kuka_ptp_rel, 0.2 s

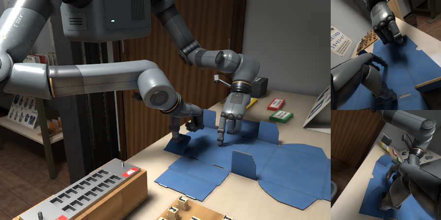R joints 2 49 -40 125 61 -48 -34, 388 -71 35, 4 17 -98, 24 95 17, 21, tips 18 21 109, 26 73 109, 6 44 75, -13 40 67. L joints 19 26 -39 101 55 -68 -39, 478 25 18, 0 0 -100, -14 99 0, 54, tips 16 1 124, 28 -95 126, 6 -45 64, -14 -43 56. Torso joints 718. Base. Camera 718 -705 376, -51 79 -34, 84 54 -1

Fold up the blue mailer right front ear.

R: PTP_REL {A1 0.54, A2 -2.01, A3 -1.83, A4 -2.86, A5 -1.22, A6 1.16, A7 -0.94}
R: GRIP(22.3)
L: GRIP(39.1)
